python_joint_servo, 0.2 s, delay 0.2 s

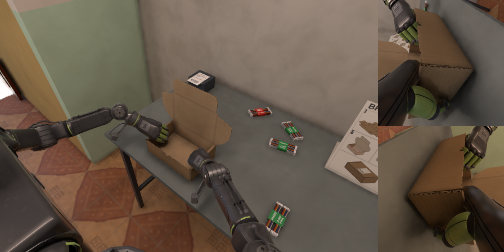R joints 68 39 -94 91 71 -19 -44, 556 -64 29, 58 8 -81, 0 100 9, 7, tips 15 34 124, 21 55 124, 4 57 124, -13 58 121, -27 58 109. L joints 31 39 -35 90 77 -50 -82, 553 169 27, 57 -7 -82, 0 100 -9, 8, tips 15 -36 124, 21 -58 124, 4 -60 124, -13 -59 121, -28 -60 110. Torso joints 399. Base. Camera 118 -364 759, 55 47 -70, 65 -76 0
right.servo_j([1.191, 0.677, -1.641, 1.589, 1.235, -0.339, -0.775])
right.gripper.move(0.007)
right.move_thumb(0.015, 0.034, 0.124)
right.move_index(0.021, 0.055, 0.124)
right.move_middle(0.004, 0.057, 0.124)
right.move_ring(-0.013, 0.058, 0.121)
right.move_little(-0.027, 0.058, 0.109)
left.servo_j([0.536, 0.673, -0.611, 1.579, 1.336, -0.880, -1.438])
left.gripper.move(0.008)
left.move_thumb(0.015, -0.036, 0.124)
left.move_index(0.021, -0.058, 0.124)
left.move_middle(0.004, -0.060, 0.124)
left.move_ring(-0.013, -0.059, 0.121)
left.move_little(-0.028, -0.060, 0.110)
torso.move(0.399)
base.move(0.000, 0.000, 0.000)

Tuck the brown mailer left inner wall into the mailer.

right.servo_j([1.285, 0.656, -1.656, 1.569, 1.500, -0.478, -0.889])
right.gripper.move(0.017)
right.move_thumb(0.015, 0.031, 0.124)
right.move_index(0.021, 0.062, 0.125)
right.move_middle(0.004, 0.062, 0.125)
right.move_ring(-0.013, 0.062, 0.122)
right.move_little(-0.028, 0.065, 0.109)
left.servo_j([0.700, 0.667, -0.659, 1.563, 1.356, -1.128, -1.247])
left.gripper.move(0.020)
left.move_thumb(0.015, -0.030, 0.125)
left.move_index(0.021, -0.063, 0.125)
left.move_middle(0.004, -0.063, 0.125)
left.move_ring(-0.013, -0.065, 0.121)
left.move_little(-0.028, -0.066, 0.110)
